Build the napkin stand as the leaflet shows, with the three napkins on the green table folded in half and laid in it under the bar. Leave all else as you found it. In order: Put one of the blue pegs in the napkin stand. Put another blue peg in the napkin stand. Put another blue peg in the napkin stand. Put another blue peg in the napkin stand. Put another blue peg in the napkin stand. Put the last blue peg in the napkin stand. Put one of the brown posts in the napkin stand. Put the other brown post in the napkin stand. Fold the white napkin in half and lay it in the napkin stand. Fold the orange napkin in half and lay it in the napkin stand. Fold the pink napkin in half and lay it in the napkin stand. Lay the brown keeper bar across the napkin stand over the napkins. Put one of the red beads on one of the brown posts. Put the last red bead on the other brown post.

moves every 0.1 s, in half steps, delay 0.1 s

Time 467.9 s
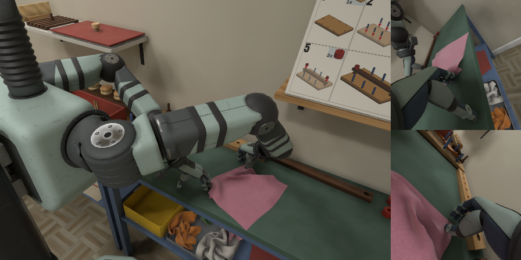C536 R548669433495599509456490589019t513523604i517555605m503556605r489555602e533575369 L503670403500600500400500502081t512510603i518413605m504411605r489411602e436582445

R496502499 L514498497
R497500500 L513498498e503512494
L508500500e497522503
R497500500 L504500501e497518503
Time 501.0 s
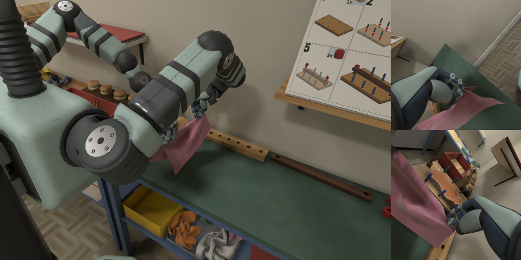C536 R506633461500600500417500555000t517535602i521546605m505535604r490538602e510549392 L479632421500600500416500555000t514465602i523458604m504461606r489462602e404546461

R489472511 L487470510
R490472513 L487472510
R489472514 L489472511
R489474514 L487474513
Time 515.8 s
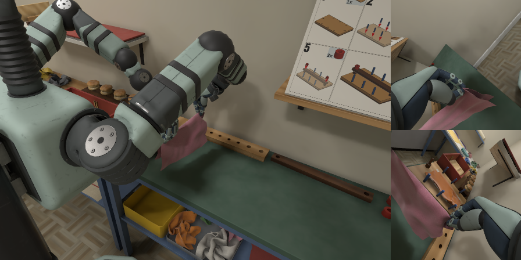C536 R507632462500600500416500555000t513533606i518542606m504540606r489539602e511549392 L480631420500600500416500555000t514465602i523458604m504461605r489462602e405546461

hold
hold
hold
hold
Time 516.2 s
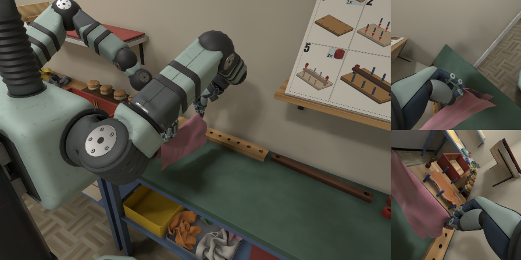C536 R507632462500600500416500555000t513533606i518542606m504540606r489539602e511549392 L480631420500600500416500555000t514465602i523458604m504461606r489462602e405546461

hold
hold
hold
hold
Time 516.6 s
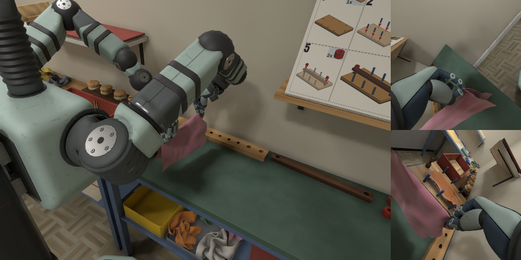C536 R507632462500600500416500555000t513533606i518542606m504540606r489539602e511549392 L480631420500600500416500555000t514465602i523458604m504461606r489462602e405546461

hold
hold
hold
hold
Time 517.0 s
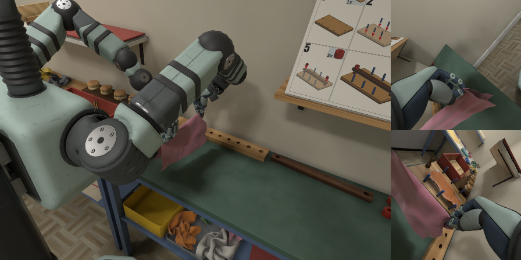C536 R507632462500600500416500555000t513533606i518542606m504540606r489539602e511549392 L480631420500600500416500555000t514465602i523458604m504461606r489462602e405546461

hold
hold
hold
hold
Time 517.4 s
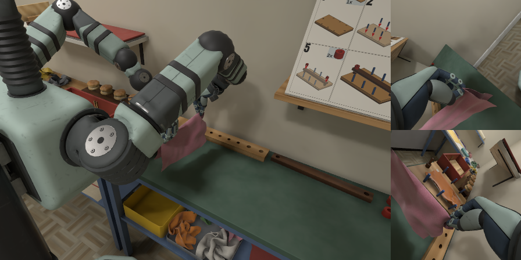C536 R507632462500600500416500555000t513533606i518542606m504540606r489539602e511549392 L480631420500600500416500555000t514465602i523458604m504461605r489462602e405546461

hold
hold
hold
hold
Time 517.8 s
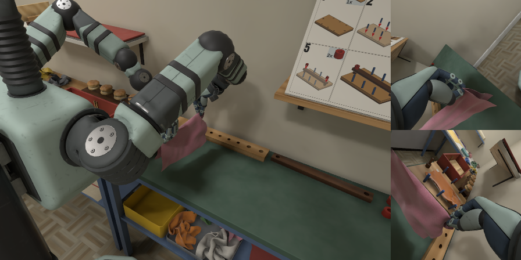C536 R507632462500600500416500555000t513533606i518542606m504540606r489539602e511549392 L480631420500600500416500555000t514465602i523458604m504461606r489462602e405546461

hold
hold
hold
hold
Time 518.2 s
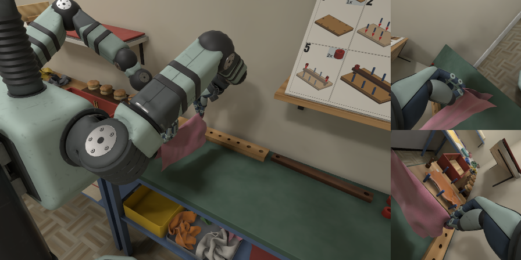C536 R507632462500600500416500555000t513533606i518542606m504540606r489539602e511549392 L480631420500600500416500555000t514465602i523458604m504461605r489462602e405546461

hold
hold
hold
hold
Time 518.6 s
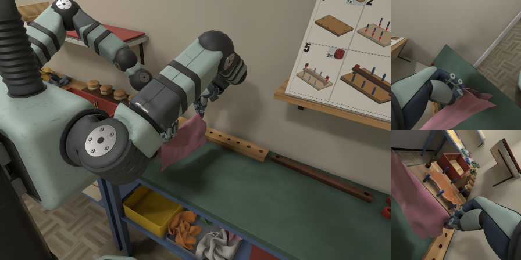C536 R507632462500600500416500555000t513533606i518542606m504540606r489539602e511549392 L480631420500600500416500555000t514465602i523458604m504461606r489462602e405546461

hold
hold
hold
hold
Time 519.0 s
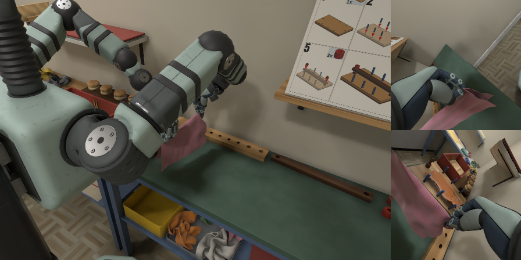C536 R507632462500600500416500555000t513533606i518542606m504540606r489539602e511549392 L480631420500600500416500555000t514465602i523458604m504461606r489462602e405546461

hold
hold
hold
R496496501 L496496501
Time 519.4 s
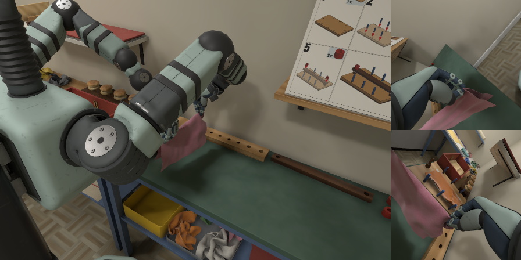C536 R507632462500600500416500555000t513533606i518542606m504540606r489539602e511549392 L480631420500600500416500555000t514465602i523458604m504461606r489462602e405546461

R494494503 L494492503
R492490506 L492490506
R489486509 L490488507
R487482513 L490484510
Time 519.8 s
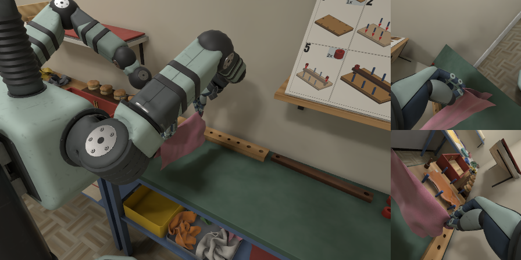C536 R505630464500600500416500555000t513533606i518542606m504540606r489539602e510549392 L478629422500600500416500555000t514465602i523458604m504461605r489462602e403545461

R486480514 L487480513
R485476516 L485478516
R482474519 L483476517
R482474521 L483474517
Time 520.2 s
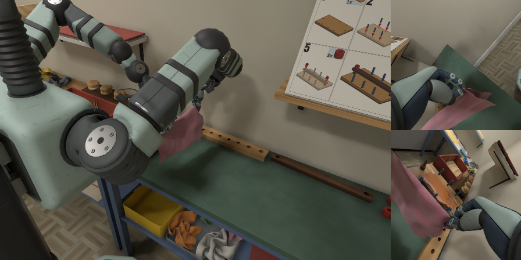C536 R502625468500600500416500555000t513533605i518542606m504540606r489539602e508549394 L476624426500600500416500555000t514465602i523458604m504461605r489462602e397543461

R482474521 L485474516
R483474520 L485476516
R482474519 L485476518
R483474517 L485476516
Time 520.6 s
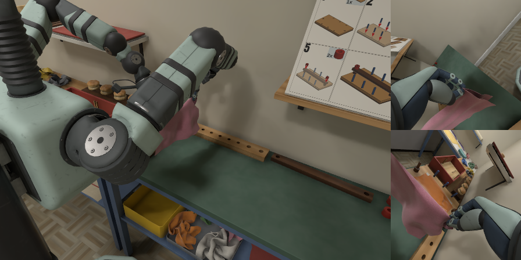C536 R499620473500600499416500555000t513533605i518542606m504540606r489539602e506549396 L472619430500600500416500555000t514465602i523458604m504461605r489462602e391540462

R485476518 L486476514
R487478516 L487480513
R487482513 L489484511
R490484510 L490486510
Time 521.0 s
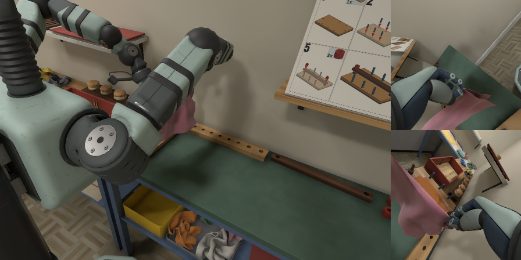C536 R496616477500600499416500555000t513533605i518542606m504540606r489539602e504549397 L470615433500600500416500555000t514465602i523458604m504461605r489462602e387538461

R492486509 L492488506
R493490504 L494490503
R494492503 L496492501
hold
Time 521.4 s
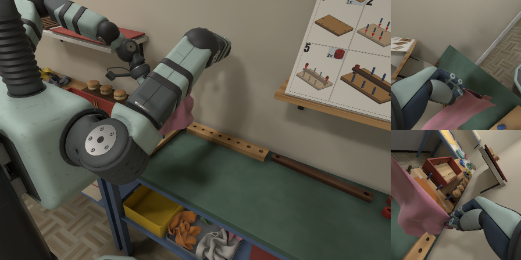C536 R494613479500600500416500555000t513533605i518542606m504540606r489539602e503550398 L469612435500600500416500555000t514465602i523458604m504461605r489462602e385537461

L499498499
hold
hold
B500502500
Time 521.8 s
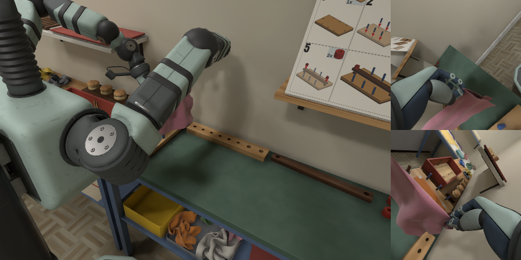C536 R494613479500600500416500555000t513533605i518542606m504540606r489539602e503550398 L469612435500600500416500555000t514465602i523458604m504461605r489462602e385537461

B501511500
B502524500
B502537500
B502546501
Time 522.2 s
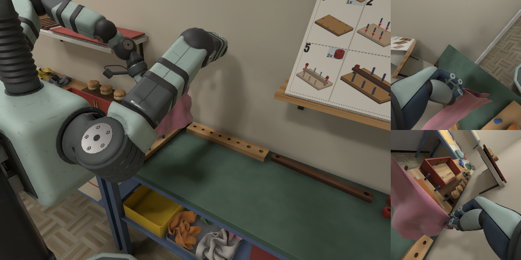C536 R488613484500600500417500555000t513533605i518542606m504540606r489539602e495550404 L462612440499600500416499555000t514465602i523458604m504461605r489462602e377537467

B503553501
B504557501
B504557501
B503552501
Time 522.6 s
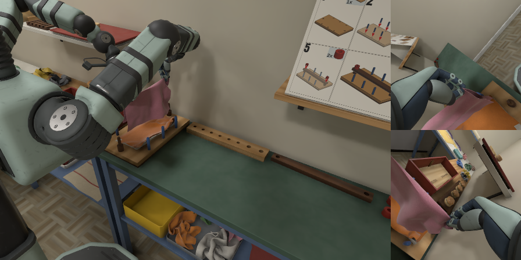C536 R467613500500600499416501555000t513533605i518542606m504540606r489539602e476550419 L441612456500600500416500554000t514465602i523458604m504461605r489462602e357537481

B503546501
B503537500
B502525500
B500512500
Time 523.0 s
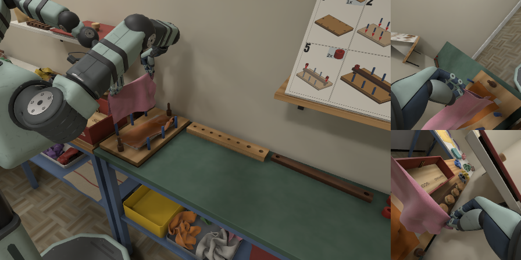C536 R452613510501600499416501555000t513533605i518543606m504540606r489539602e462550429 L427612466500600499416500554000t514465602i523459604m504461606r489462602e344537491

hold
hold
hold
hold
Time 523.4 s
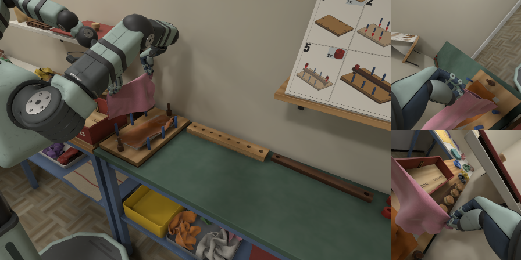C536 R454613509500600500416500555000t513533605i518543606m504540606r489539602e462550429 L428612465500600500416500554000t514465602i523459604m504461606r489462602e343537492

hold
hold
hold
hold
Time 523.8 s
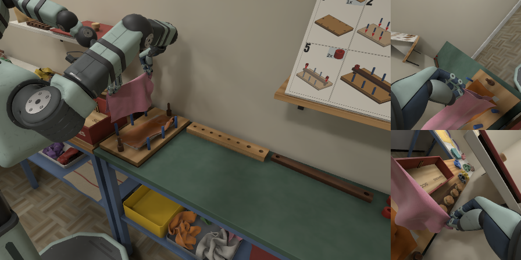C536 R453613510500600499416500555000t513533605i518543606m504540606r489539602e462550430 L427612466500600500416500554000t514465602i523459604m504461606r489462602e343537492

hold
hold
R499500499 L499500499
R500502497 L500502497
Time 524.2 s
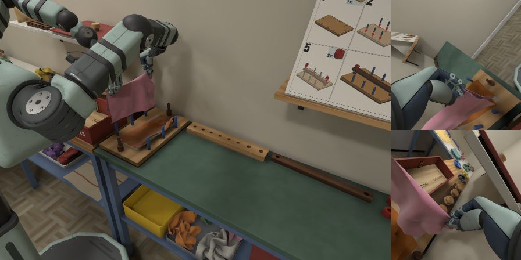C536 R453613510500600500416500555000t513533605i518543606m504540606r489539602e462550430 L427612466500600500416500554000t514465602i523459604m504461606r489462602e343537492

R501506496 L501506496
R501508496 L504508496
R501510496 L504508496
R501510496 L506510494
